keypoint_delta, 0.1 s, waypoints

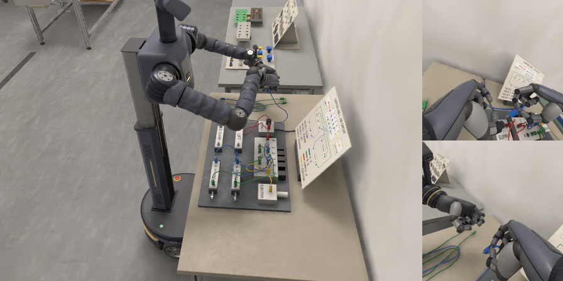R 254 1038 1571, 2 94 34, 90 -16 40, 0, tips 17 37 106, 19 55 108, 7 45 65, -10 43 58, -21 41 53. L 267 1047 1642, -9 32 -94, -99 -9 6, 12, tips 18 -28 106, 18 -66 108, 7 -43 74, -10 -40 66, -21 -40 59. Base. Camera 1250, -3 66 75, 100 4 0

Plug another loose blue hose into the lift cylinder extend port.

R484505455497501500505500503t501504498i500496498m500500499r500500499l500500500 L516498500485535519493547521t500500500i500500500m500500499r500500500l500501501 B500500500
